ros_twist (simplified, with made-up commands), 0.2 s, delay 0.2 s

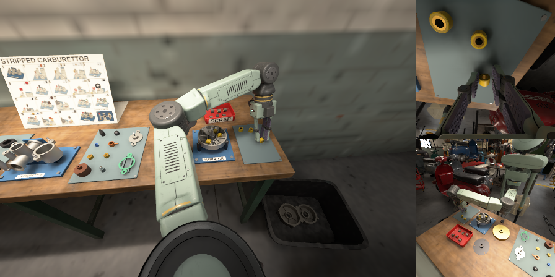R 660 -270 31, -32 -9 -94, 26 -97 0, 24. Base. Head -5 46. Camera 236 -7 483, 69 -6 -72, -9 -100 0

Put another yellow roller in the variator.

twist: {linear: {x: -0.003, y: -0.004, z: 0.055}, angular: {x: 0.05, y: -0.19, z: -0.44}}
gripper: {position: 0.024}
cmd_vel: {linear: {x: 0.000, y: 0.000}, angular: {z: 0.00}}
head: {pan: 0.00, tilt: 0.00}
